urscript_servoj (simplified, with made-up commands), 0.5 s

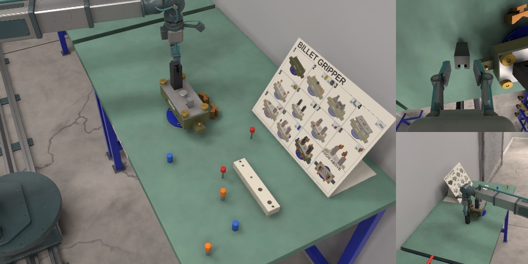R joints 15 91 141 141 0 -91 1, 768 -193 118, 0 0 -100, -27 -96 0, 45. Torso joints 678. Base. Camera 273 -1321 1027, 32 61 -73, 89 -46 0
servoj([0.2624, 1.5944, 0.141, 0.141, -0.0011, -1.5917, 0.0132])
rq_move(136)
set_torso([0.678])
set_base([0.000, 0.000, 0.0000])

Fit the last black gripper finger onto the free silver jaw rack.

servoj([0.2624, 1.5505, 0.141, 0.141, -0.0011, -1.5479, 0.0131])
